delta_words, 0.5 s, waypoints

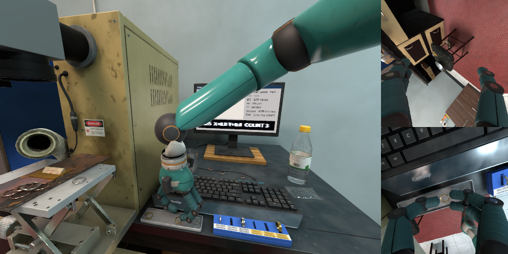R -29 306 330, 6 100 6, 90 -3 -44, 16, tips 0 -17 129, 12 16 131, -12 16 131. L -253 460 -293, -42 57 71, -24 68 -69, 126, tips 0 75 145, 12 -74 147, -12 -74 147. Base. Head -36 12. Camera 1073, 0 21 98, 100 0 0

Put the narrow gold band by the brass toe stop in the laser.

R right 1 down 14 away 1 tipaway 0t500500500i500500500m500500500 L right 0 tipaway 0 B500500500
